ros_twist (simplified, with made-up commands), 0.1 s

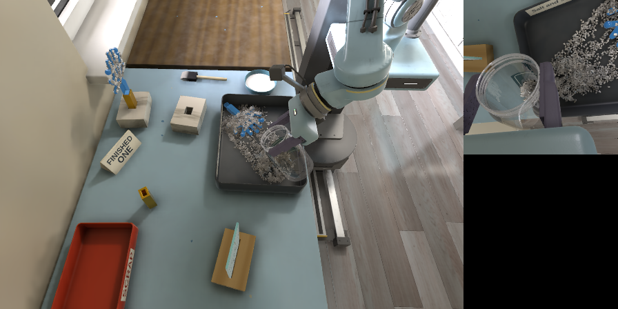R 537 -405 176, 9 -65 -75, -98 7 -18, 61. Base. Camera 865 -498 614, -51 0 -86, -2 100 1

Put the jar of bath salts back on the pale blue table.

twist: {linear: {x: 0.216, y: 0.024, z: 0.027}, angular: {x: -0.85, y: 0.21, z: 0.56}}
gripper: {position: 0.052}
cmd_vel: {linear: {x: 0.000, y: 0.000}, angular: {z: 0.00}}
